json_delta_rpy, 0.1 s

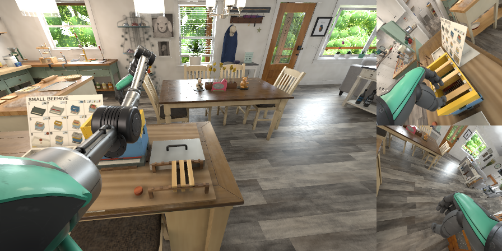R 366 -405 1350, 0 0 -100, 100 -1 0, 34, tips 15 22 124, 21 72 125, 4 72 125, -13 72 122, -27 74 109. L 484 607 1227, 2 -1 -100, 60 -80 2, 25, tips 15 -27 124, 24 -67 125, 6 -66 125, -10 -40 66, -21 -39 60. Base. Head 31 32. Camera 79 47 1502, 72 44 -53, 52 -85 0

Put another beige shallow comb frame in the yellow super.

{"base": {"forward": -1.2, "left": 1.2, "turn_left": -0.1}}
